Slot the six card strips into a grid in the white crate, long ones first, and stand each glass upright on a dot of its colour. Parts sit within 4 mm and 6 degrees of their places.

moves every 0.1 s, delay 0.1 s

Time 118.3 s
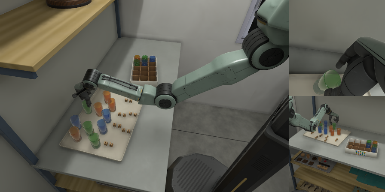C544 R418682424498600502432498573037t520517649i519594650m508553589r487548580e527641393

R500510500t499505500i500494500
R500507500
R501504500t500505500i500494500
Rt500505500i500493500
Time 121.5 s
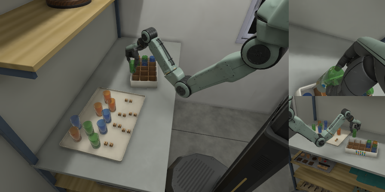C544 R485662498498600501431498573026t519525649i520585650m508554576r487552568e559655427

R537500540
R537500540
R537499541
R537499541
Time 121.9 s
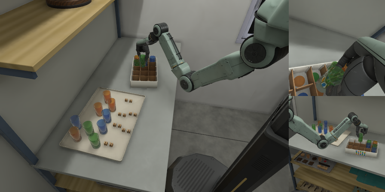C544 R502662516498600501431498573026t519525649i520585650m508554576r487552568e566653436

R536500540
R530501533
R523502525
R512501514
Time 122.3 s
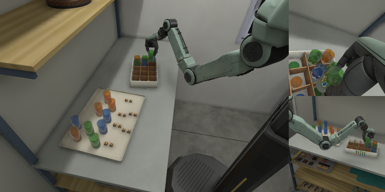C544 R517663532498600501431498573026t519525649i520585650m508554576r487552568e573649445

hold
R500500499
hold
R500502499
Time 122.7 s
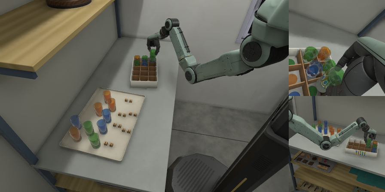C544 R519663535498600501431498573026t519525649i520585650m508554576r487552568e575648447

R500513500500500499500
R499525500500500497500
R499533499t502514497
R499535499
